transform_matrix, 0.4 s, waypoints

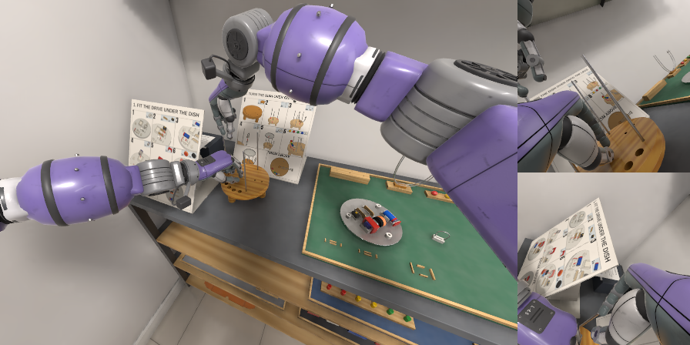R 613 87 219, -3 -2 -100, 78 63 -4, 8, tips 15 31 124, 16 63 126, 7 44 74, -10 40 66. L 588 64 81, 38 -45 -81, -52 63 -58, 0, tips 15 -39 124, 16 -56 125, 6 -43 74, -10 -40 66. Base. Head 0 39. Camera 185 0 426, 78 0 -63, 0 -100 0
right matrix: -0.628 0.777 -0.031 0.613 0.778 0.628 -0.025 0.087 0.000 -0.040 -0.999 0.219; gripper: 0.008; thumb: 0.015 0.031 0.124; index: 0.016 0.063 0.126; middle: 0.007 0.044 0.074; ring: -0.010 0.040 0.066
left matrix: -0.768 -0.518 0.376 0.588 -0.640 0.625 -0.446 0.064 -0.004 -0.583 -0.812 0.081; gripper: 0.000; thumb: 0.015 -0.039 0.124; index: 0.016 -0.056 0.125; middle: 0.006 -0.043 0.074; ring: -0.010 -0.040 0.066
base: 0.000 0.000 0.000
head: -0.001 0.681

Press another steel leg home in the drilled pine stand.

right matrix: -0.628 0.777 -0.032 0.614 0.778 0.628 -0.025 0.087 0.001 -0.041 -0.999 0.202; index: 0.016 0.064 0.125
left matrix: -0.767 -0.525 0.369 0.588 -0.642 0.628 -0.440 0.064 -0.001 -0.574 -0.819 0.072; gripper: 0.017; thumb: 0.014 -0.018 0.127; middle: 0.006 -0.044 0.074
head: 0.001 0.681
